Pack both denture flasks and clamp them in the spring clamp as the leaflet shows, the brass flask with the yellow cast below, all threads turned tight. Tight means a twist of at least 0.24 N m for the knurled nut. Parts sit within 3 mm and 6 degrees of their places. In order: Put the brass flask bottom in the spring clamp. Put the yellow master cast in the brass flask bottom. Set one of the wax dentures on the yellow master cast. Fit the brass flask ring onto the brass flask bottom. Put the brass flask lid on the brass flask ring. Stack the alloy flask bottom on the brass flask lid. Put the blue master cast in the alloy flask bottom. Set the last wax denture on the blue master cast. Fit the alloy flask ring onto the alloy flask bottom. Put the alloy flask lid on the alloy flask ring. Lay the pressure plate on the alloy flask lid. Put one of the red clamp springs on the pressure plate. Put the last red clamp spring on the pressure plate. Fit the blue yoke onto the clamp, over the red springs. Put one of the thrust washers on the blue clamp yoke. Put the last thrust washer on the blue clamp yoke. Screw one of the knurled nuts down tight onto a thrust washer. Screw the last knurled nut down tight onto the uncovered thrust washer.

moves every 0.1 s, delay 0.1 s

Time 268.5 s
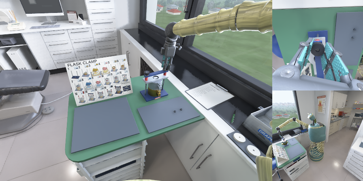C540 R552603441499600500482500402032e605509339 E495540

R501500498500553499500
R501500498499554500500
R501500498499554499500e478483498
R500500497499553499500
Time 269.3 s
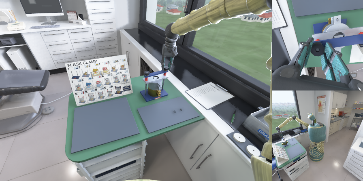C540 R552603441500600501403499526032e586495337 E495540

R500501496499553500500e471488498
R499501496499554500500e471490498
R499501496499553500500
R499501497499553500500
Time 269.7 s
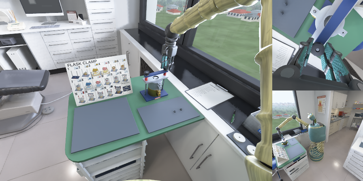C540 R552603441500600501453499588032e572490336 E495540

R499501497499553500500
R499501497499553500500e466495499
R499501497499554500500
R498501498499554499500
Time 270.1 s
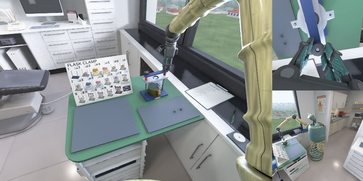C540 R552603441499600501532500595032e557488335 E495540

R498501498499553499500e462501500
R498501499499554500500
R499501499499553500500
R499501499499537500500
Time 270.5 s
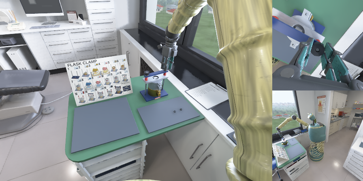C540 R552603441499600501591501541032e541488335 E495540

R499501500499515499500
hold
R499501500500500500500
hold
R499501500500499500512
